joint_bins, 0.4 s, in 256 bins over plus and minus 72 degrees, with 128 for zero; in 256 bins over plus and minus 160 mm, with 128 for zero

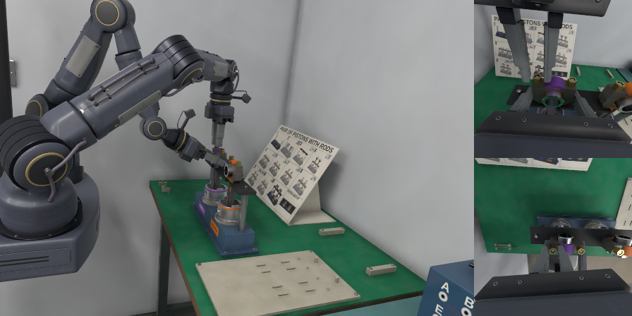R joints -25 64 29 49 -41 88 -135, 534 111 243, 0 0 -100, 10 -100 0, 20. L joints -49 44 -32 128 26 -45 -7, 528 83 195, 91 -2 -42, -3 -100 0, 74. Torso joints 551. Base. Camera 152 -910 484, 39 88 -25, 92 -38 10

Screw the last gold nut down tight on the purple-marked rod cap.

129 129 131 128 126 129 105 1 128 128 128 128 128 128 128 148 128 128 128 128
